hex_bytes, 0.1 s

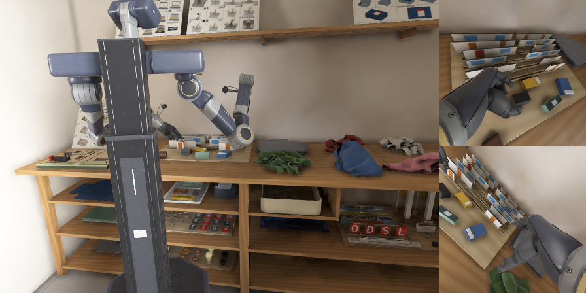R 102 254 1468, 0 100 0, -8 0 100, 96, tips 15 -12 123, 21 106 124, 4 106 125, -13 107 122, -28 104 102. L -254 375 1589, 63 66 -41, -29 -28 -91, 31, tips 15 -15 125, 15 -78 126, 6 -44 74, -10 -40 67, -21 -39 60. Base. Camera 477, -1 26 97, 100 3 0

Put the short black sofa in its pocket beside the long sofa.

8008008008008008000008008008008008008008008008008008008008008008007BF7E784C8078067F5BED8007D27FA80082D7FA8078007EC7FF8007E47FC7FC7E3800800800
